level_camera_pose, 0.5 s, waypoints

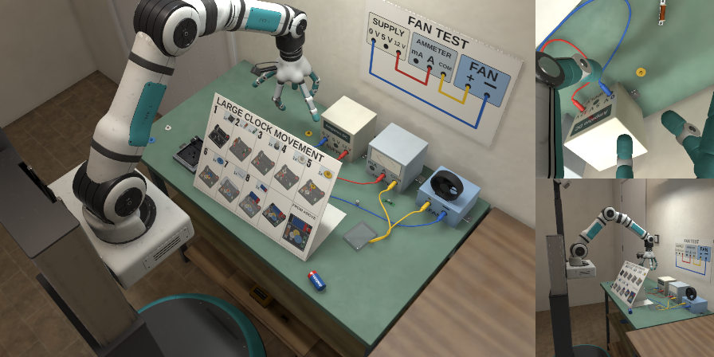R 5 1046 1124, 1 100 0, 67 -1 74, 77, tips 0 -46 146, 112 -37 129, 28 38 146, -28 38 146, -113 -37 129. Base. Camera 2051, -5 78 62, 100 6 0
R501761531501600500567499574077t500500500i500500500m500500500r500500500l500500500 B500500500

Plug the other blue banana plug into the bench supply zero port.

R501761531501600500567499574100t500487500m506509500r494509500
